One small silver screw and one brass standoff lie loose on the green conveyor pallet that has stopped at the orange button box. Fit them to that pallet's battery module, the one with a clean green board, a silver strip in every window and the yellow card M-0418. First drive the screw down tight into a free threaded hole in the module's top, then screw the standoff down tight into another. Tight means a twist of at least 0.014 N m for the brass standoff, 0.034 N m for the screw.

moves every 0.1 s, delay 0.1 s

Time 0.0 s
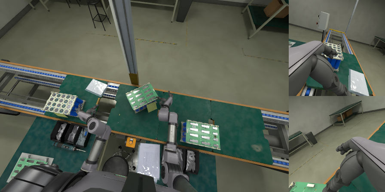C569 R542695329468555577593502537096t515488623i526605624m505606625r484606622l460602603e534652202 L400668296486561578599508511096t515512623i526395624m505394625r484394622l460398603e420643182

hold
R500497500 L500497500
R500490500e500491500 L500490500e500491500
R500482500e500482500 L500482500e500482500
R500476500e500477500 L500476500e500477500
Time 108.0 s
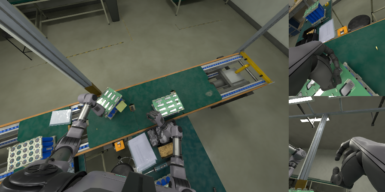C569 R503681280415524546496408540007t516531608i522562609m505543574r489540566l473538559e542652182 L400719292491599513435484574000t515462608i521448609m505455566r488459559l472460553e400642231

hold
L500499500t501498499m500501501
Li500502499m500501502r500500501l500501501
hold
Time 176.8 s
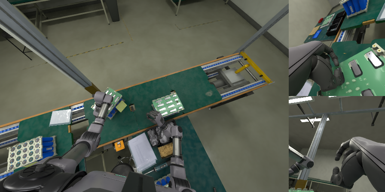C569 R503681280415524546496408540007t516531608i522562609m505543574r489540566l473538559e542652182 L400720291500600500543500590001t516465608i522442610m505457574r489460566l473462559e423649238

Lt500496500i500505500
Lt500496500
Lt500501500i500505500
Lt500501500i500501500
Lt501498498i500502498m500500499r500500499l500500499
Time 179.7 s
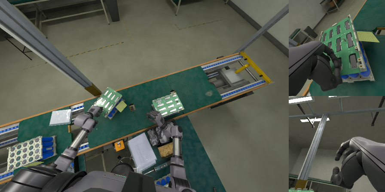C569 R503681280415524546496408540007t516531608i522562609m505543574r489540566l473538559e542652182 L399720292499600500474499403000t516463607i521448609m505456567r488459559l472461553e392637196

L499501501500544499500
L500501501500547499500
L501500501500552499500
L501500501499556499500
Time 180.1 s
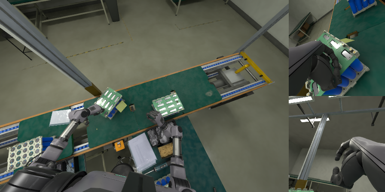C569 R503681280415524546496408540007t516531608i522562609m505543574r489540566l473538559e542652182 L399721293499600500421499438000t516462607i521447608m505456567r488459559l472461553e381631208

L501500500499557499500
L502500499499559499500t500496499i499505498m500500499r500499499
L502500499499559499500t500497500i500503499l500500499
L501500498499558500500
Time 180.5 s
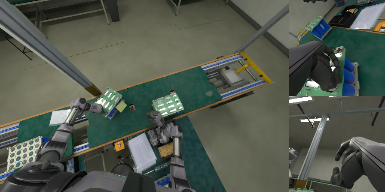C569 R503681280415524546496408540007t516531608i522562609m505543574r489540566l473538559e542652182 L400721293500600501401500513000t515462607i521447609m505455566r488458559l472461553e387635226

L501500498499558500500
L500500498499555500500i500504498m500500501r500501501l500500501
L500500498499550500500
L500500498499538501500t501499500i500502499
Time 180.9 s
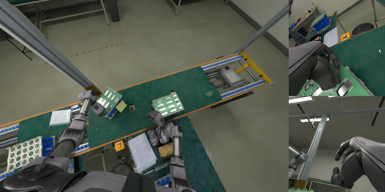C569 R503681280415524546496408540007t516531608i522562609m505543574r489540566l473538559e542652182 L400720292501600501440500580000t515461608i521447609m505456566r488459559l472461553e403641241

L500500499499521501500t500499500i500501500m500500499r500499499l500500499
Lt500501500i500499500m500500499
hold
Lt500502500i500498500
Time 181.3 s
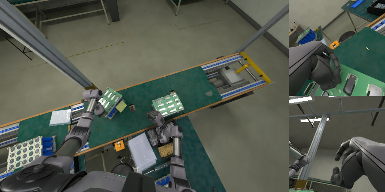C569 R503681280415524546496408540007t516531608i522562609m505543574r489540566l473538559e542652182 L400720292500600500463500593000t515462608i521447610m505456566r488458558l472461553e410643244

Li500498500
Lt500503500i500497500
Lt500501500i500497500m500501504r500501503l500501503
Lm500501505r500501505l500501504
Lt501500500m500500506r500502506l500501505
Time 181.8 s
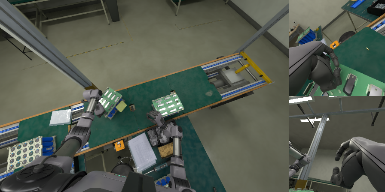C569 R503681280415524546496408540007t516531608i522562609m505543574r489540566l473538559e542652182 L400720292500600500462500593000t515464608i522443610m505456568r488458560l473461554e410643245

L500500500500494500500m500500504l500501504
L500500501500479500500m500500503r500501503
L499500501500464500500
L499500501500452500500m500500501l500500501
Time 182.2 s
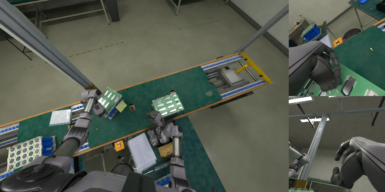C569 R503681280415524546496408540007t516531608i522562609m505543574r489540566l473538559e542652182 L400721292500600500446500584000t516465608i522442610m505457573r489460565l473462559e408642244

L499500502500446500500
L499500502501443499500
L499500502501442499500
L499500501501441499500
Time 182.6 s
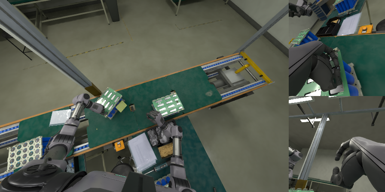C569 R503681280415524546496408540007t516531608i522562609m505543574r489540566l473538559e542652182 L400721293499600500403499525000t516465608i522443609m505456574r489460566l473462559e394638234

L498500501501441499500
L498500500501442499500
L498500499501443499500
L499500499501448500500
